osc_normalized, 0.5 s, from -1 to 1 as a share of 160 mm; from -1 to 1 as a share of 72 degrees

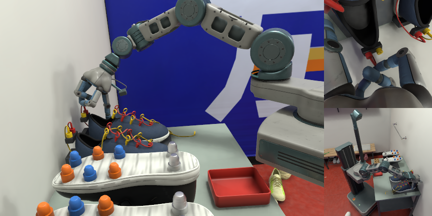R 704 399 151, 19 68 -71, 3 72 69, 84, tips 0 -127 135, 7 0 128, 0 -23 99, -7 0 128. Base. Camera -122 708 433, 72 -60 -34, -66 -75 -7

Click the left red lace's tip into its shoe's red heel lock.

[0.021, -0.025, -0.017, 0.000, 0.000, 0.000, -0.05, 0.000, 0.000, 0.000, 0.000, 0.000, 0.000, 0.000, 0.000, 0.000, 0.000, 0.000, 0.000, 0.000, 0.000, 0.000]
